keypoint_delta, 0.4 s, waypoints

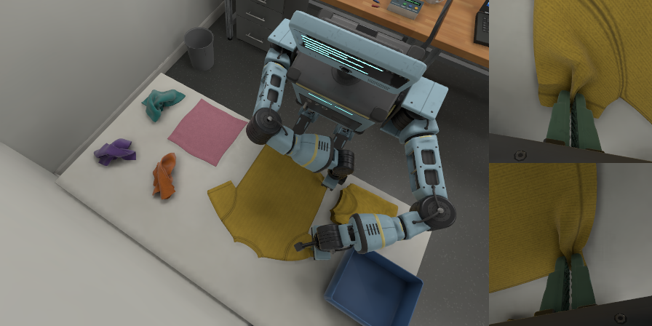R 349 1084 398, 0 100 0, 54 0 84, 5. L 269 1083 146, 0 100 0, 1 0 100, 4. Base. Camera 1898, 1 91 41, 100 -1 0

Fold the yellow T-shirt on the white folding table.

R496503495498499497503499505 L500504500501500504501500495 B499500500
